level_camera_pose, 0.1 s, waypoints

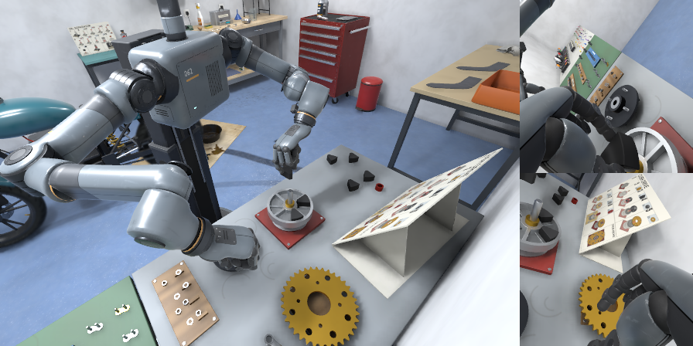R -71 479 267, 1 100 0, 98 -1 21, 20, tips 17 21 124, 26 72 125, 6 44 75, -13 40 66. L 59 481 572, 7 96 -25, 82 9 57, 14, tips 17 -25 123, 25 -67 125, 6 -44 66, -13 -42 58. Base. Camera 668, -4 66 75, 100 6 0
R482620317501600500598499521020t500500500i500500500m500500500r500500500 L515620393507596475582509557014t500500500i500500500m500500500r500500500 B500500500

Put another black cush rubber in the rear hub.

R482620317501600500598499520021t499500500i500499500m500500499 L512631392504597474586510550000t502494499i500506498
